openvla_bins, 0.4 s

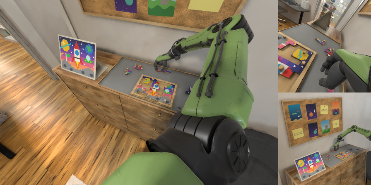R 150 -170 759, -3 66 75, -89 -36 28, 18, tips 15 30 125, 24 63 126, 6 63 125, -10 40 66. Base. Head -40 52. Camera 558, 0 -62 -79

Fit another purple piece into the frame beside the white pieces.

165 104 144 122 168 191 48 128 128 128 128 128 128 128 128 128 128 128 128 128 128 128 128 128
